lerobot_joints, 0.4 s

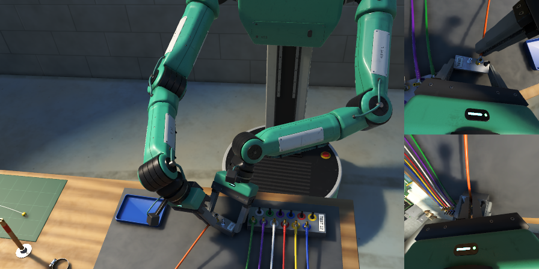R joints 64 13 -40 44 -107 89 -143, 787 -129 906, -2 54 -84, -33 -80 -50, 5. L joints 59 3 -68 69 -152 63 41, 759 -101 874, 61 -24 -76, -37 -93 0, 80. Torso joints 655. Camera 1364 71 1812, -68 -23 -70, -23 97 -9
{"right_j1.pos": 63.8, "right_j2.pos": 13.4, "right_j3.pos": -40.4, "right_j4.pos": 44.5, "right_j5.pos": -107.0, "right_j6.pos": 88.6, "right_j7.pos": -143.4, "right_grip.pos": 5, "left_j1.pos": 58.9, "left_j2.pos": 3.0, "left_j3.pos": -67.9, "left_j4.pos": 68.6, "left_j5.pos": -152.2, "left_j6.pos": 62.9, "left_j7.pos": 41.5, "left_grip.pos": 72, "t1.pos": 654.6}

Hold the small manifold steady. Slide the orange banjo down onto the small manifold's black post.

{"right_j1.pos": 63.2, "right_j2.pos": 15.2, "right_j3.pos": -40.1, "right_j4.pos": 46.7, "right_j5.pos": -106.3, "right_j6.pos": 89.7, "right_j7.pos": -143.0, "right_grip.pos": 0, "left_j1.pos": 58.9, "left_j2.pos": 2.9, "left_j3.pos": -67.8, "left_j4.pos": 68.5, "left_j5.pos": -152.3, "left_j6.pos": 62.9, "left_j7.pos": 41.5, "left_grip.pos": 65, "t1.pos": 654.6}
